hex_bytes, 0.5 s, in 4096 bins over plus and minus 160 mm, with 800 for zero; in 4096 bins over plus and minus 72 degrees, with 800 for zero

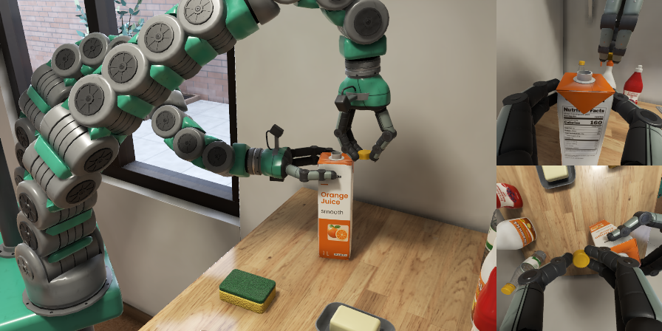R 214 314 761, 12 99 -1, -77 10 63, 17, tips 0 -17 145, 12 16 146, -12 18 146. L 167 375 836, 96 -4 -27, -27 -2 -96, 67, tips 0 48 146, 12 -35 147, -12 -35 147. Camera 578, -1 41 91, 100 2 0

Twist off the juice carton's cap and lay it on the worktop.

922610D9C79B891AACFCD8008008008008008008008008008017F97A68008008001178009337F58006B98058006C3804
